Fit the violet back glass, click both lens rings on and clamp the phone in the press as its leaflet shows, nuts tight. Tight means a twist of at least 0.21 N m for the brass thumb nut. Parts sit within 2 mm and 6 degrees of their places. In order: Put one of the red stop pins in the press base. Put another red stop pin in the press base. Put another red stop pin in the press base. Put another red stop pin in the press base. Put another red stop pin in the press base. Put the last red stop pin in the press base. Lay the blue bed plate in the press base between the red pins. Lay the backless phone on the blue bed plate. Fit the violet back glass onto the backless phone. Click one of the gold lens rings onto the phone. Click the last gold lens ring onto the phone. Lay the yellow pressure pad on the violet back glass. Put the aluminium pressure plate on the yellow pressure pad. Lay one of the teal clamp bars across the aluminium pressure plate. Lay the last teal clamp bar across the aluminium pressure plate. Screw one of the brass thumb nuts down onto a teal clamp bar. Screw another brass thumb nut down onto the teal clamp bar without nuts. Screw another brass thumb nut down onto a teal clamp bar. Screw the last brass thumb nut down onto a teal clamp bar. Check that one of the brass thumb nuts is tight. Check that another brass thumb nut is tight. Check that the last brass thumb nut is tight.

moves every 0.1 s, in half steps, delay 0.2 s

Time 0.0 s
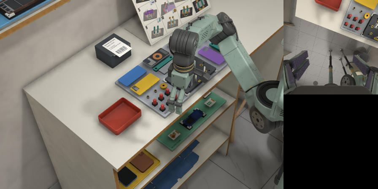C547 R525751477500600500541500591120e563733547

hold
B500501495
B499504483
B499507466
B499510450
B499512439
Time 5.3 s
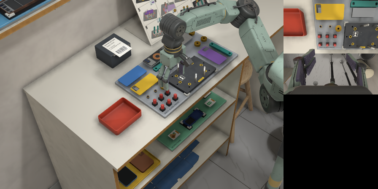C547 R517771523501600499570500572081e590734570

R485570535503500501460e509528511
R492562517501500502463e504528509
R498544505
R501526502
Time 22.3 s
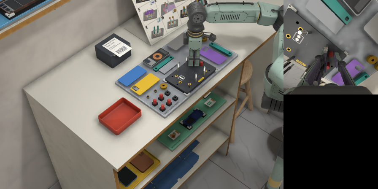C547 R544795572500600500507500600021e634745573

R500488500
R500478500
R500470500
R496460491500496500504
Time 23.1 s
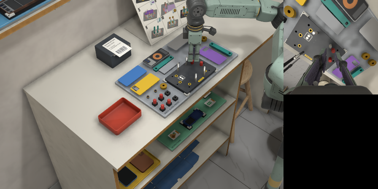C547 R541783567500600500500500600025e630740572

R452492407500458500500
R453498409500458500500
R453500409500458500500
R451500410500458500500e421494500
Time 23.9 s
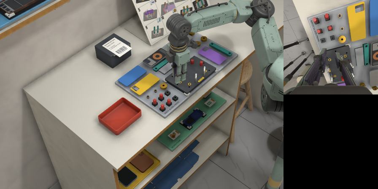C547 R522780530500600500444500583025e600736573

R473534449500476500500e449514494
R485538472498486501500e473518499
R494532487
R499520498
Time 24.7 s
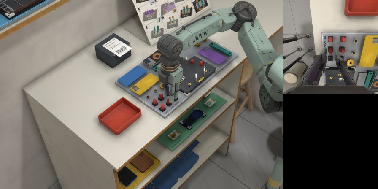C547 R516789518500600500428500570025e588740572

hold
R499512498
R501522497
R501526497
R502522499
R500516500
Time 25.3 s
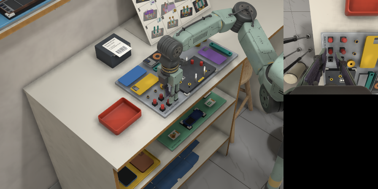C547 R516792518500600500428500570025e588741572

R499512503
hold
R500502500
hold
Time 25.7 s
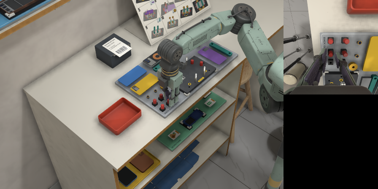C547 R516795518500600500428500570025e588743572

R502500499500500500485
R500500500
hold
hold
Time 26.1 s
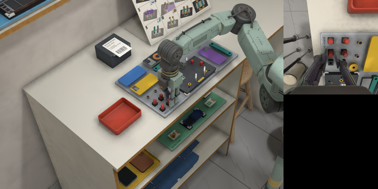C547 R516795518500600500428500570023e588743572

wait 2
R500500500500500500497
R500500500500500500497
R500500500500500500497
R500500500500500500497
R500500500500500500497
R500500500500500500497
R500500500500500500497
R500500500500500500497
R500500500500500500497
R500500500500500500497
R500498500500500500497
R500492500500500500497
R500484500500500500497
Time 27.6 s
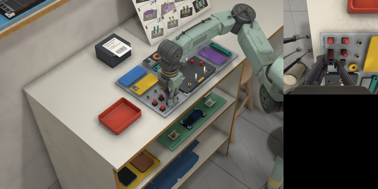C547 R516795518500600500428500570013e587743572

R500478500500500500497
R504464505500500500497e507480497
R512446512e518470496
R528434529500500500497e539470500
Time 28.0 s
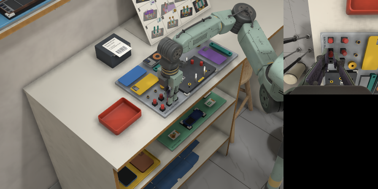C547 R516791518500600500428500570013e588741572

R544436546500500500497
R559450564
R568470570e596490505
R573486575e610480497
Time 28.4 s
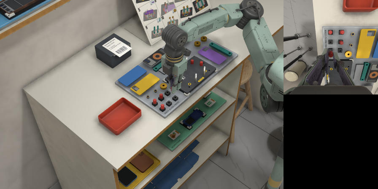C547 R523779525499600500428499570013e600737573

R574496577501500497500e605494495
R574500577e603498489
R571502576e601494481
R570502574e594504480
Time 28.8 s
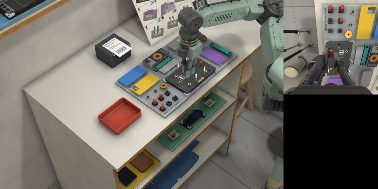C547 R536776539499600500428500570013e617736573

R569510572e590504475
R558522562e577494472
R541536543e555506482
R523546523e529524496
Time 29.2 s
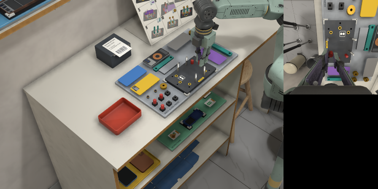C547 R552777556500600500429500570013e642736567

R509554509e514528502
R501548502e504522505
R500534500e503514503
R500520500500500500497
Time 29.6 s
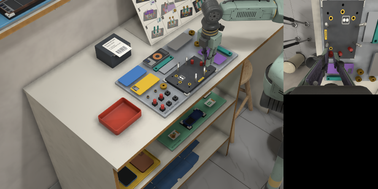C547 R557787561500600500428500570013e646740567

hold
R499502498
hold
hold
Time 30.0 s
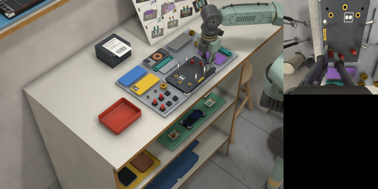C547 R557791561500600500429500570013e646741568

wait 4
R500502500
R498506501
R498510501
R500510500
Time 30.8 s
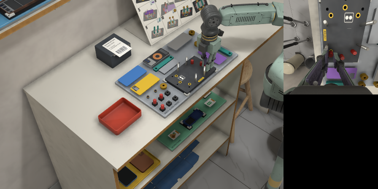C547 R556791561500600500429500570013e646742568

R500510500
R500510500
R500510500
R500508500
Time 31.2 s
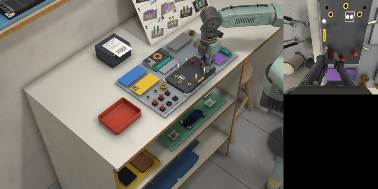C547 R556794561500600500428500570013e646743568

hold
hold
R500502500500500500508
hold
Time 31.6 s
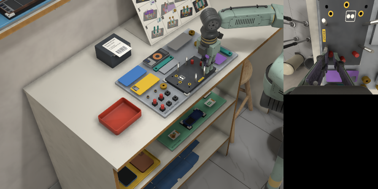C547 R556794561500600500428500570013e646743568

hold
hold
R500494500
R500486500
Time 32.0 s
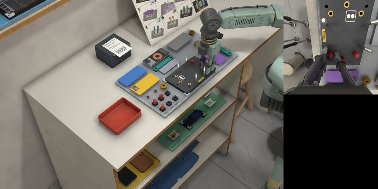C547 R556795561500600500428500570021e646744568

R500476500
R500466500
R500458500e499474494
R500448500
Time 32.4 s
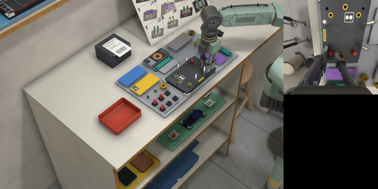C547 R556790561500600500429500570021e645742568

R488452492500500500504
R465468476
R444484457e440472513
R428494447e424470516
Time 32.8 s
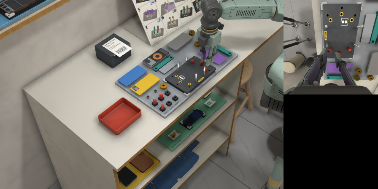C547 R553781558500600500428500570025e642736568

R421500441e412472515
R419502440e409476512
R419502440e407478506
R419498442e405486503
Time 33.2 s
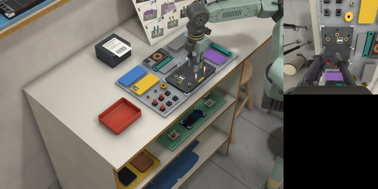C547 R538780546501600500428500570025e624730570

R419500440e394512508
R416500439e392518504
R419504442e401506494
R425510444e409496483
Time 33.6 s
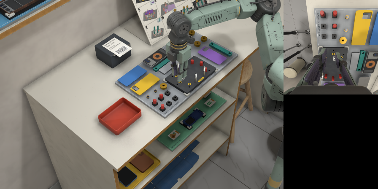C547 R523780535501600500428500570025e608729571

R435522452e425500485
R455536468
R475538483
R490530493
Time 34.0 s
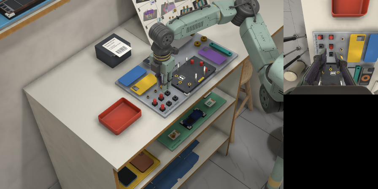C547 R507784524501600500428501570025e585730568

R499518498
hold
hold
hold
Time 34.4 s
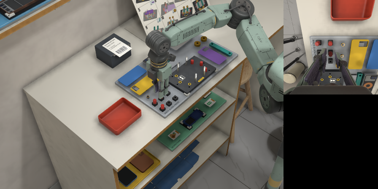C547 R506789523500600500428500570025e584733568

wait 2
R502512499
R502524499
R502528499
R500522500
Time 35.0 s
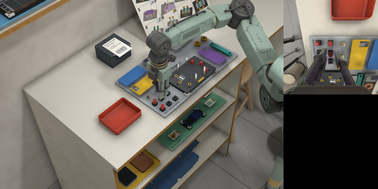C547 R506790523500600500428500570025e584733569

R500516500e500502500
R499512498
hold
hold
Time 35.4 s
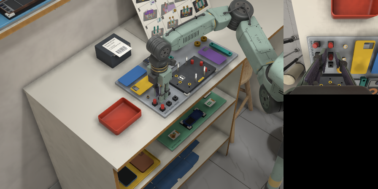C547 R506795523500600500428500570025e584735569

R501500502500500500485
hold
R500500500
hold
hold
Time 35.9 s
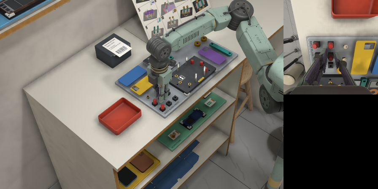C547 R506795523500600500428500570017e584735569

hold
R500500500500500500497
R500500500500500500497
R500500500500500500497
R500500500500500500497
R500500500500500500497
R500500500500500500497
R500500500500500500497
R500500500500500500497
R500500500500500500497
R500500500500500500497
R500498500500500500497
R500494500500500500497
R500490500500500500497
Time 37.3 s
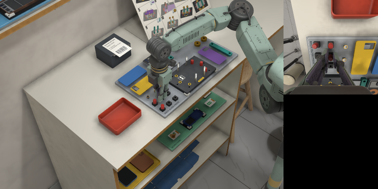C547 R506795523500600500428500570013e584735569

R500484500
R502476504
R512470521500500500497
R524468544500500500497e543488507
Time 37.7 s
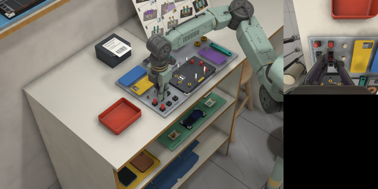C547 R507792523500600500428500570013e584734569

R540478570e566496515
R548490584e575506517
R551500591e580514517
R550502587e573514511
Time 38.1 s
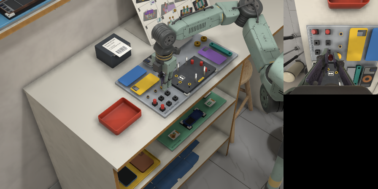C547 R514787536500600500428500570013e596734572

R541506574e561514508
R531512556e544516507
R518518531e523510503
R505518511
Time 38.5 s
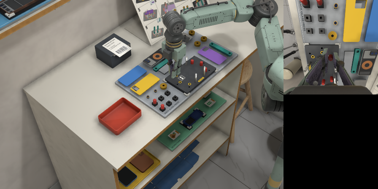C547 R522788551500600500428500570013e609737574

R500512500
hold
hold
hold
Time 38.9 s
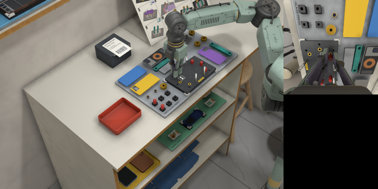C547 R523791553500600500428500570013e610738574

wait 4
R500502500
R500506500
R500510500
R500510500
R500510500
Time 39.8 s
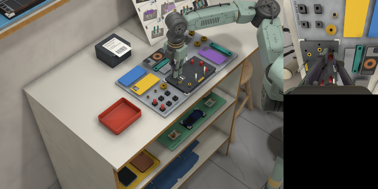C547 R523792553500600500428500570013e610739574

R500510500
R500510500
R500508500
hold
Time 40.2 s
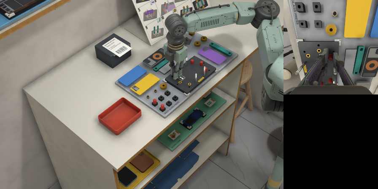C547 R523794553500600500428500570013e610740575

hold
R500502500500500500508
hold
hold
hold
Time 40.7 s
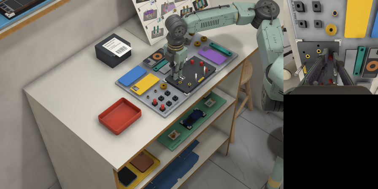C547 R523795553500600500428500570014e610740575

R500496500
R500488500
R500478500
R500470500
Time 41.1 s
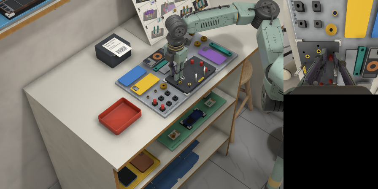C547 R523794553500600500428500570021e610740575

R494466487500500500504
R486466463e477474493
R476472436e460468489
R469486415e445476489
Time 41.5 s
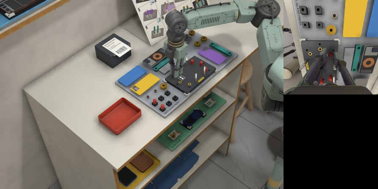C547 R522788551500600500428500570022e608736574

R464498404e433482488
R462500401e427482484
R462500401e425482479
R463500403e419504481
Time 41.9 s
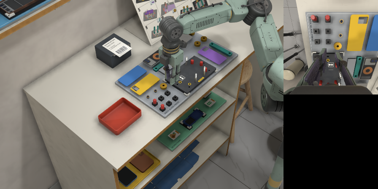C547 R516785533500600500428500570025e595731571

R466504410e419524486
R472508427
R481514452
R492518477
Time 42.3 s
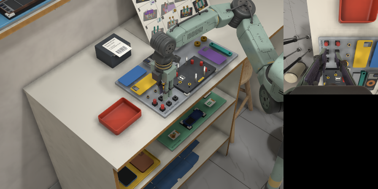C547 R509786513500600500428500570025e579733567

R498516496
R501510502
hold
hold
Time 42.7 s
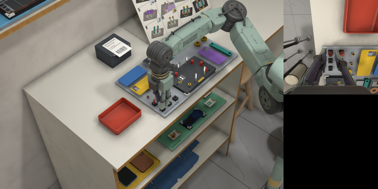C547 R507789509500600500428500570025e576734566

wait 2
R501510497
R503522497
R502526499
R500522500
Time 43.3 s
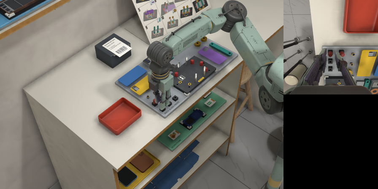C547 R507790509500600500428500570025e576736566

R500516500
R500510500
R500504500
R500502500
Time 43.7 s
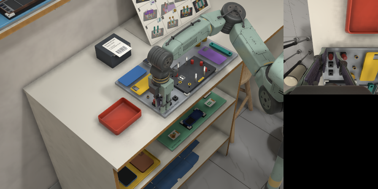C547 R507795508500600500428500570025e576737567

R500500500500500500485
hold
hold
hold
